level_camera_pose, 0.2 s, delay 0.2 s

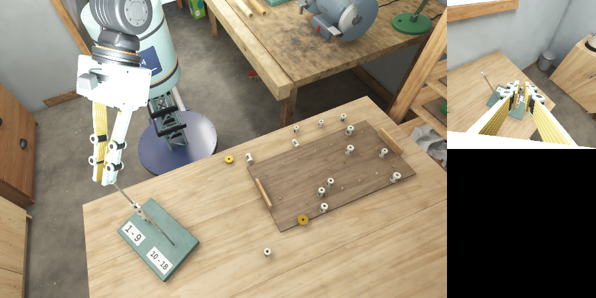R -324 501 314, -30 74 -60, -89 0 45, 14. Camera 805, -10 81 58, 99 12 0
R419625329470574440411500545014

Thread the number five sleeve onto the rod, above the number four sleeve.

R419642329470574440411500545000
